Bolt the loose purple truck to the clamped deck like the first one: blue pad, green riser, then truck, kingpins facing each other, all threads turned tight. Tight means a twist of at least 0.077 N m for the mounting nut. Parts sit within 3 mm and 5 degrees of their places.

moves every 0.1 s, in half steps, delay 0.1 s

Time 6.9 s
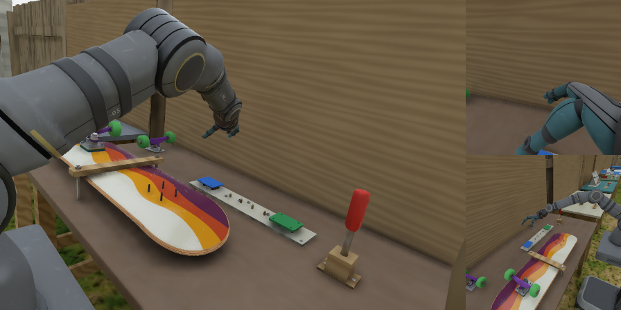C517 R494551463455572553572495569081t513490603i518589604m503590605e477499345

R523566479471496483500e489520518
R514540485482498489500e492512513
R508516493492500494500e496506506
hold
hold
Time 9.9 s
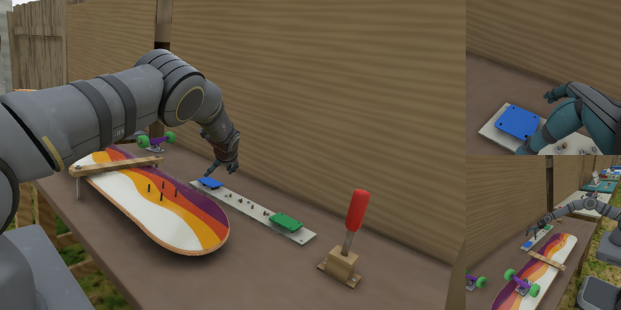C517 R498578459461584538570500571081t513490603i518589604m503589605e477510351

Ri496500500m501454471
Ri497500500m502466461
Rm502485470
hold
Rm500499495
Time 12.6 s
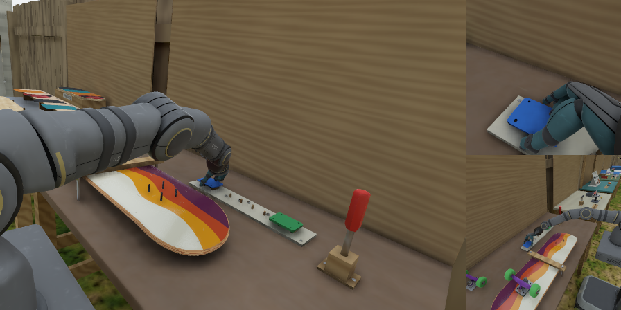C517 R492591467460584536567500574044t513501605i513579607m505537562e474526358

Rt500504500
Ri500503498
Rt500503500i500506499
Rt500503500i500508498
Rt500503500
Rt500503500
Rt500503500
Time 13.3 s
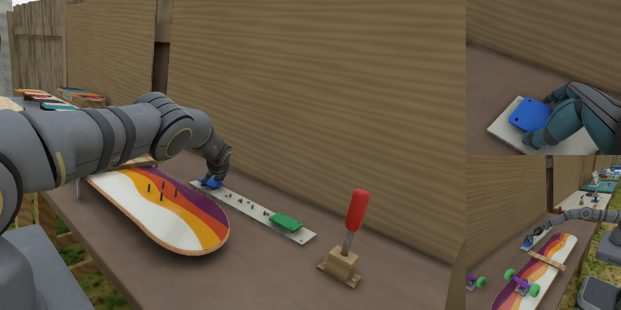C517 R492591467460584536567500574040t513507605i513582606m505537562e474526358

hold
Rt500502500
hold
hold
Rt500501500
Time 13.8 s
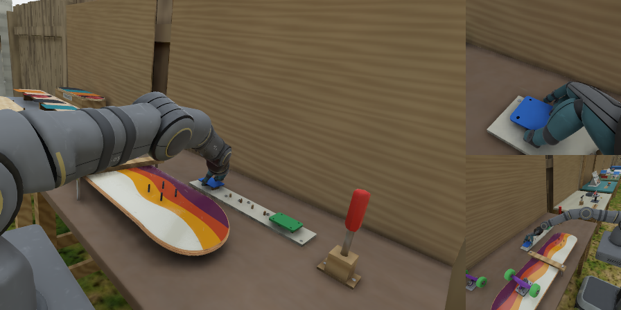C517 R492591467460584536567500574038t513510605i513584606m505537562e474526358

Rt500497500
Rt500501500i500497501m500500499
Rt500499500i500499500m500499500
Rt500502500i500498500
Ri500499499
Ri500501499
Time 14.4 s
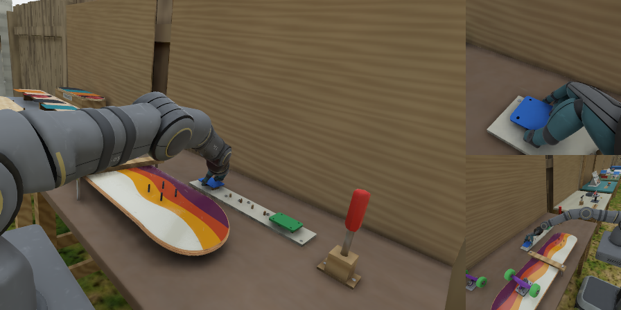C517 R492591467460584536567500574035t513510605i513579607m505536562e474526358

Rt500498500i500505499
Rt500502500i500501500m500500499
Rt500505499i500498500m500500497
R501484496
R501462491t500498500i500506499m500500501
R498442471t500501500i500501500
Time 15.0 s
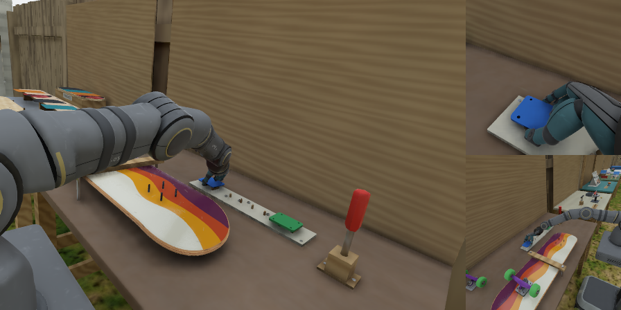C517 R492590466460584536567500574032t513512604i513579607m505536560e474525358

R496434440t500506500i500496501m500501499
R492436410m500500497
R490442387t499500500i500502499m500500501
R487448377t500502500i500502498
R488450373
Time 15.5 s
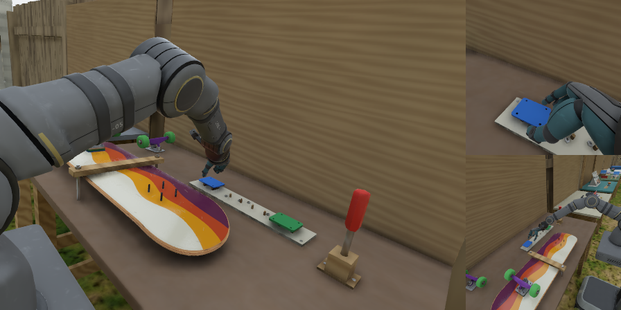C517 R491578454460584537567499574028t513516604i513578607m505536560e477504348

R486456376i499498499
R490470410t500502500i499495500
R494484451t500502500i500494500
R499496485498498501500t500502500i500494500
R501500497t500502500i500495500
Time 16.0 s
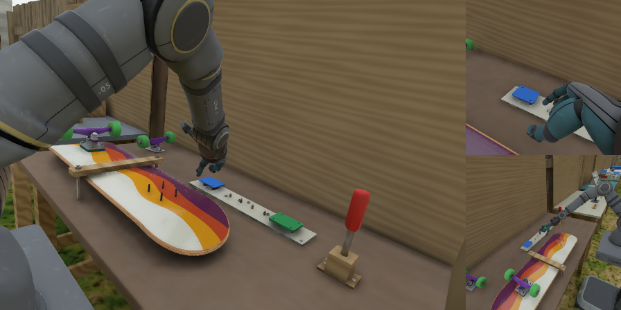C517 R489570432460584537567499574025t513518604i513575605m505536562e479488331

Rt500502500i500494500
Rt500502500i500495500
Rt500503500i500495500
Ri500495500
Rt500503500i500495500
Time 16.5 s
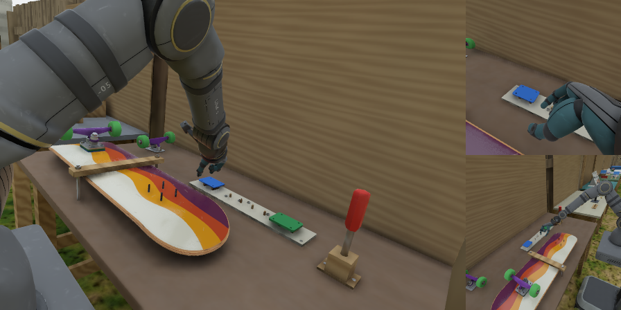C517 R489570432460584536567500574018t513521604i513567605m505536562e479488330

Rt500503500i500495500
Rt500503500i500495500
Rt500503500i500495500
Rt500503500i500495500
Rt500504500i500495500
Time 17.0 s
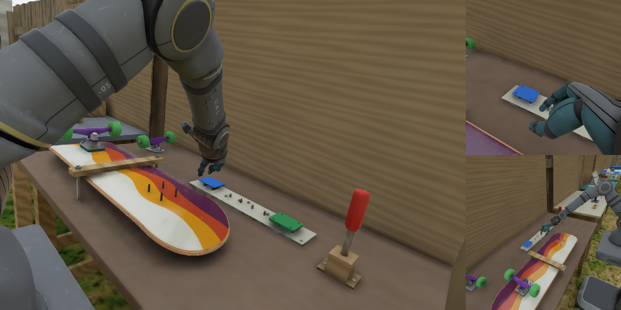C517 R489570432460584536567500574010t513525604i513559605m505536562e479488330

Rt499504500i500495500
Rt499504500i500495500
Rt499504500i500495500
Rt500504500i500495500
Rt500504500i500495500
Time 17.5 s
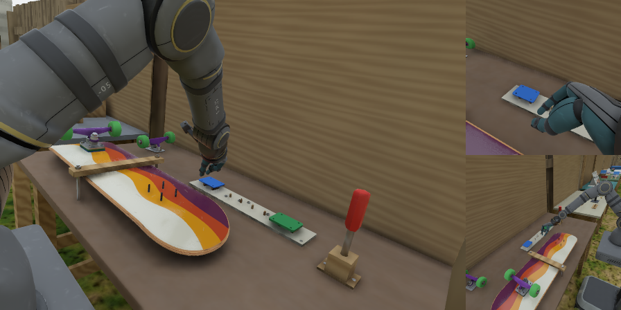C517 R489570432460584536567500574001t512531605i513552605m505536562e479488330

Rt501505500i501494500
R502500506t500495500i500502500
R509506526t500488500i499509500
R518514553t500482500i499515500
R528522581t500481500i499518500
